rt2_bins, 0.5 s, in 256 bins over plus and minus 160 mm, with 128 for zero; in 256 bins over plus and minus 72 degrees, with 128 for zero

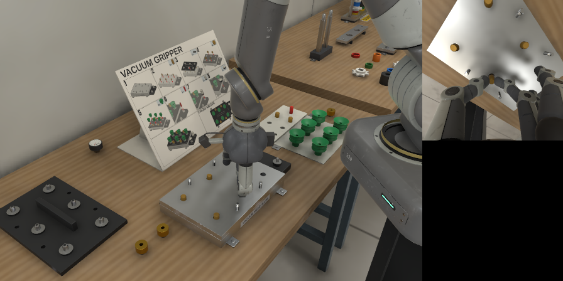R 315 -212 873, -1 -6 -100, -19 -98 6, 8, tips 0 -19 175, 30 95 176, 0 13 178, -30 95 176. Base. Camera 562 501 1510, -19 -80 -56, -97 23 0

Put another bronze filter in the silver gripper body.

0 128 128 120 128 128 128 255 128 128 128 128 128 128 128 128 128 128 128 128 128 128 128
